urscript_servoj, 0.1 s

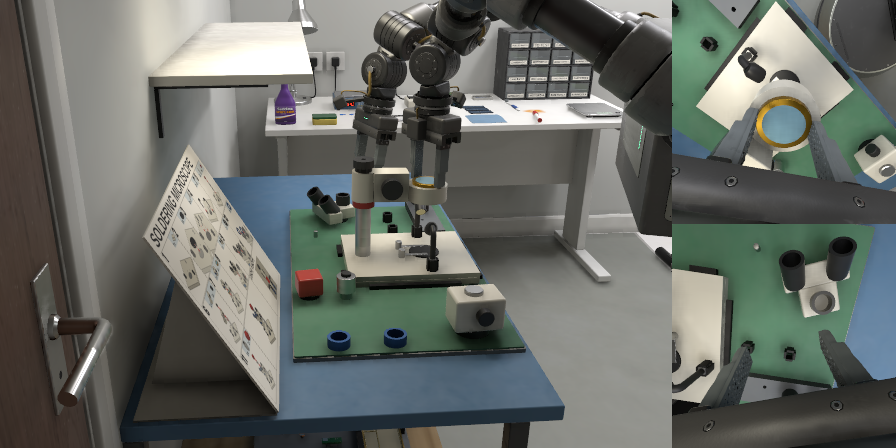R joints 112 26 -126 87 -55 17 112, 622 -233 922, 13 11 -98, 65 -76 0, 71. L joints 123 -13 -119 91 -53 30 -114, 468 -66 967, 2 0 -100, -77 64 -1, 54. Torso joints 678. Camera 304 1162 1360, 25 -89 -37, -96 -27 -1
servoj([1.9596, 0.4521, -2.1995, 1.5237, -0.9610, 0.3029, 1.9573]) # right
rq_move(90) # right
servoj([2.1399, -0.2254, -2.0683, 1.5913, -0.9307, 0.5267, -1.9879]) # left
rq_move(131) # left
set_torso([0.678])

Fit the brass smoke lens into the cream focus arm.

servoj([2.1393, -0.2261, -2.0687, 1.5898, -0.9306, 0.5272, -1.9885]) # left
rq_move(96) # left
